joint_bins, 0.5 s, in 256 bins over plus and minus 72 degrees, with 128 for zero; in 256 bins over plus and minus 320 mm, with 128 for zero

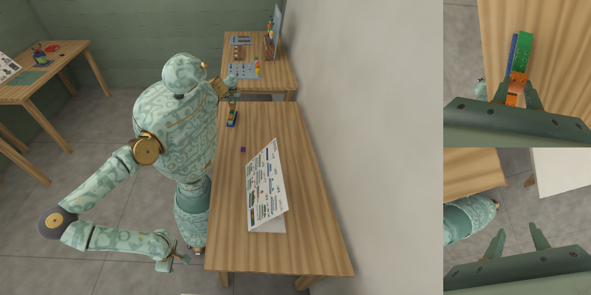R joints 37 95 -62 126 -126 74 166, 282 -433 178, 1 0 -100, 48 -88 1, 50. L joints -44 11 82 104 93 -122 88, -74 605 136, 1 2 -100, 93 36 1, 31. Torso joints 394. Base. Camera 586 -486 1087, -39 54 -74, 83 55 -3

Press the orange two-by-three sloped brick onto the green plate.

128 128 128 128 128 128 128 116 129 127 128 128 126 129 126 48 128 128 128 128
